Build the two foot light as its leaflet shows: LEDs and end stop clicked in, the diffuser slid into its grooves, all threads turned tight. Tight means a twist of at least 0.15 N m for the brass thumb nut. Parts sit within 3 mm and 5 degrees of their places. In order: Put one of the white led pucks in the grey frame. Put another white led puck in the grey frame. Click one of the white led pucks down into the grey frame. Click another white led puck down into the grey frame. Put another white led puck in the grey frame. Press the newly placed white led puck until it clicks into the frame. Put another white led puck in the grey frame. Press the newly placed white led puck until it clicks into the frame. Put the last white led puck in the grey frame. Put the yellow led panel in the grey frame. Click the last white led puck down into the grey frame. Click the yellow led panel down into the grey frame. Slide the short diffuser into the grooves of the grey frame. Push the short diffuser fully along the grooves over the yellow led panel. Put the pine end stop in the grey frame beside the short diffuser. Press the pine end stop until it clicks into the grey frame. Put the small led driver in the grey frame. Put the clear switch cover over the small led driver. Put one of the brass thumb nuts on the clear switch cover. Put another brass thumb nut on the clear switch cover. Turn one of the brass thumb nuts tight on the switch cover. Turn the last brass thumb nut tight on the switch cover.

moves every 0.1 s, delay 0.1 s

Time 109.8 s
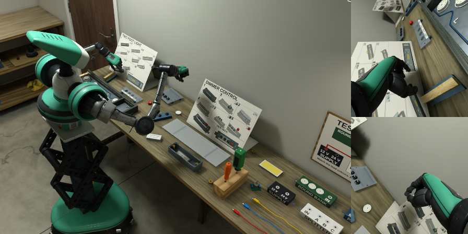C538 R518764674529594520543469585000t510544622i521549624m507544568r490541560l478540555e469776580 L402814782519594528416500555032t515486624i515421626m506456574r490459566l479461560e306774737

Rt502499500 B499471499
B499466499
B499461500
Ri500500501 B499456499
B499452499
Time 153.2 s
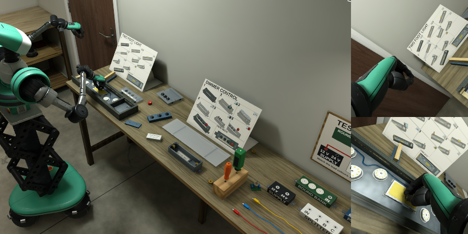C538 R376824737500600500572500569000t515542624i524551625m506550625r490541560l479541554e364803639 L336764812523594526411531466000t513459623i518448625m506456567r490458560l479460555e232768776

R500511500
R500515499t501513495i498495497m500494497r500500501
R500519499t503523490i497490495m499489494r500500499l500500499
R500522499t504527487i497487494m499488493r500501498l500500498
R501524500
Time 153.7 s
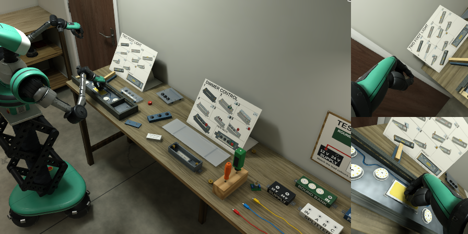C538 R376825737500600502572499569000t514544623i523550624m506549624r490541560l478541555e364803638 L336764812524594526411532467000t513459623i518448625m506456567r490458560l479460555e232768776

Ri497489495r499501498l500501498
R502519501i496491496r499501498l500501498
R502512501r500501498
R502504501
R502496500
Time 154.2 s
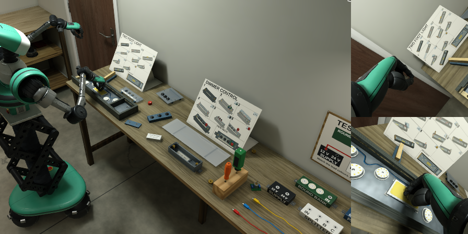C538 R375825737499600502572499569000t514546623i524547624m505548624r490543557l478542552e364803638 L336764812524594526411532467000t513459623i518448625m506456567r490458560l479460555e232768776

R502492500
R500493500
Rt503521489
hold
hold
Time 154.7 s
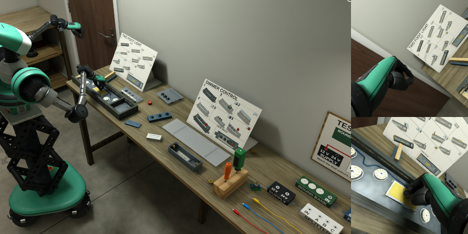C538 R376823737499600500572500569000t515548622i525549624m505548624r490543556l478542551e364803639 L336764812523594526411531467000t513459623i518448625m506456567r490458560l479460555e232768776

R500487500
R500475500
R500469500t502514494i496494497m501493497r499501498l500501498
R500473499t501505498i498498499m501497499
R500483499t499497501i500501501m500501501r500501498
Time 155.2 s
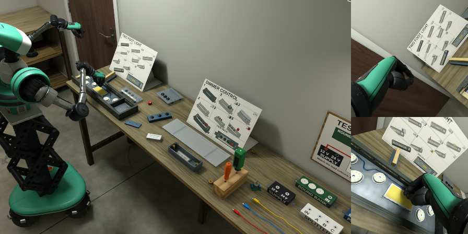C538 R376815737499600500572500569000t515548622i524550625m505548624r490543556l478542551e365801642 L336764812523594526411531467000t513459623i518448625m506456567r490458560l479460555e232768776

R500494500t499497500r500499501l501499501
Rm499501500r500498503l501498503
Rr500498504l501498504
Rr500499503
Rt500499500r500500502l501500502
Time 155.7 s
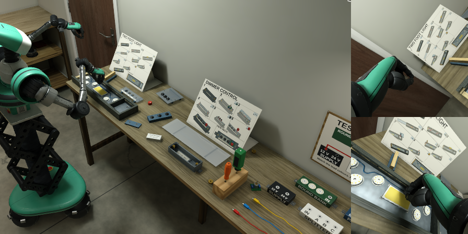C538 R376811737499600500572500569000t515545622i525552626m505549624r490542557l478541552e366800643 L336764812523594526411531466000t513459623i518448625m506456567r490458560l479460555e232768776

Rm500501501r500500502
hold
hold
Ri499499499 Lt501505501i499490502m500500505r500500501
Lt499528504i498461503m499492525r500502512l502503504
Lt499556498i501435493m497460545r498483543l501498529
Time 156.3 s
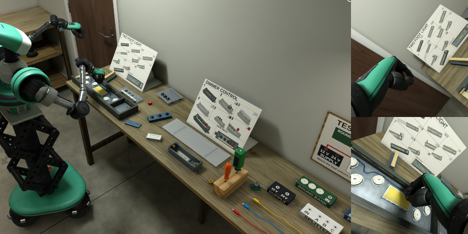C538 R376811737499600500572500569000t516544622i524552626m505549625r490542560l479541554e366800643 L336764812523594526411531466000t514462624i518442627m507456571r490459561l479460555e232768776

Lt500565485i504435480m494425535r497437551l496467549
Lt501548480i505461480m497431514r497412527l487426532
Lt501526484m503459496r500437502l490423501
Lt502509493i501496495m503485496r501474492l496453482
Lt501503497m502490496r501489494l501481484
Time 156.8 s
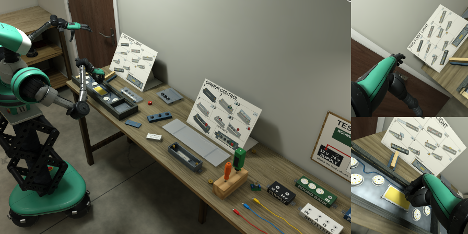C538 R376811737499600500572500569000t516544622i524552626m505549625r490542560l479541554e366800643 L336764812523594526411531467096t514536608i522370608m503378612r487378609l469387595e232768776

Ri500499500 Ll501492492
Rt500492502i502511502m500505501r500499501 Lt502500499r500495497
Rt499467504i504535502m500528505r500499515l502497505 Lt500499499i499501499
Rt500444498i501560492m500560499r498519544l501501528 Li499501500l500500499
Rt499435485i499562481m499568485r494562550l496531549
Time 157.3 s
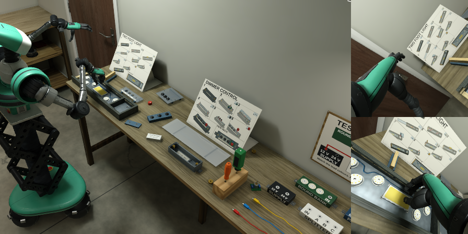C538 R376811737499600500572500569034t515523626i528577629m505568629r490539571l480538559e366800643 L336764812523594526411531467096t515536606i521370607m504370608r488369605l469375584e232768776

Rt499452481i496539483m499551479r496585526l487572533
Ri495515491r500567498l490581499
Rt500491493i496506494m500508493l494551481
Rt501497496r502511494l500519484
Rt501499498i499503497l501506493
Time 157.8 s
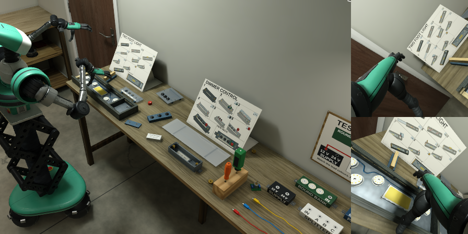C538 R376811737499600500572500569096t515464607i522628609m504631609r487628606l467621588e366800643 L336764812523594526411531466096t515536606i521370607m504370608r488369605l470377586e232768776

R501499499t500503502i499496503m500495503r500498502l503497503 L501501498500499500500t500498503i500504503m500503502r500503503l501504504
R508495493503501497500t500505505m500493505r500494505e506498489 L505507490499498499500t500496505i500506505m500505504r500505505l502505505
R516491485505501495500i500495504l502496504 L509515479498496498500i500506505m500505504r500505505
R525487477508501493500t500503503i500496503m500495504r500495504l501498503 L514523468497494497500t500497503i500506504m500504504r500506505
R532483471510501491500t500503502i500496503r500496503 L518527460496493497500t500497503i500504503m500504504
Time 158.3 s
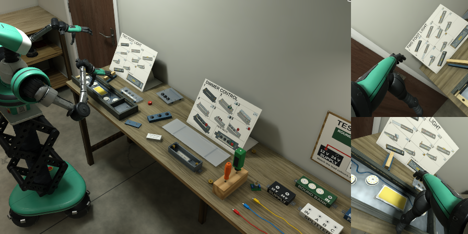C538 R381808733504600505573493568096t515468611i521624611m504624613r488625610l471619590e368799639 L339769806524594525413532462096t515532610i521376612m504375612r488374610l472385594e232770776

R535482468511502490500t500503503i500497503 L520531456495493497500t500496503
R534483470511502490500t500503502 L520531456495492496500t500498501i500499500m500501500
R527486476509501492500t500503502m500498501l500501499 L519532457494492496500t500495503i500504502m500502501
R519489483506500494500t500500499m500500501 L519531457494493497500t500499500i501500500m500501500
R510494491t500503501i500497501m500498500 L519531458495493497500t500497502i500503502m500502501
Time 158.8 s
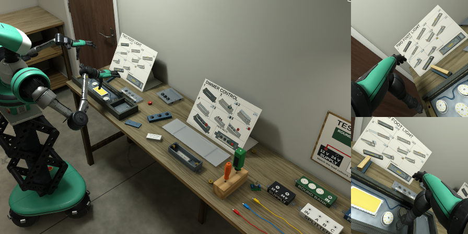C538 R398800720520595523571469563096t515473614i521621615m504621616r488622612l472617592e371797616 L350786783528594520422534447096t515527615i521381615m504379615r488378612l472385594e239781772

R504498497501501499500t500499500i500500499m500501500 L519530459495492497500t500501499i500498499m500499500e522521486
Ri500501499 L515525466495494498500m500499500
Rt500498499 L511518475497496498500
Ri500501500 L506510487498498499500
L502503495499499500500
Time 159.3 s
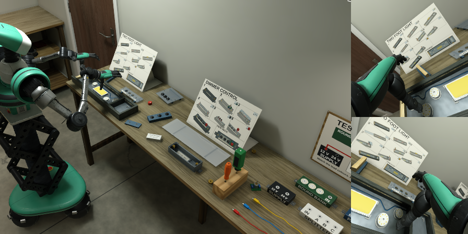C538 R400799718522594525571467562096t515472614i521621614m504622616r488622612l472617592e371796613 L358799765530594516430533437096t515527614i521379615m504378616r488378612l472385594e249791765

hold
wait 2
B500499500
B501495500
L500500500 B502490500
B502485500
